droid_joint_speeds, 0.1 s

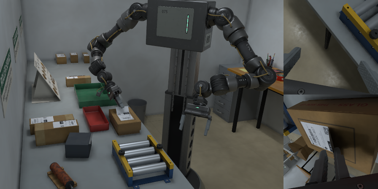R joints 8 52 -45 107 -43 -9 -41, 346 -208 910, 15 68 -72, -52 -57 -64, 13. L joints 23 45 -53 114 -35 -67 -85, 485 274 952, 58 3 -82, 0 -100 -4, 110. Torso joints 946. Base. Camera 1661 596 1570, -83 -43 -35, -47 88 4

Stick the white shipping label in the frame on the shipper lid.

[-0.05, 0.07, 0.02, 0.03, 0.03, 0.04, -0.02, 0.88, 0.00, 0.00, 0.00, 0.00, 0.00, 0.00, 0.00, 0.00, 0.000, 0.000, 0.000, 0.00]
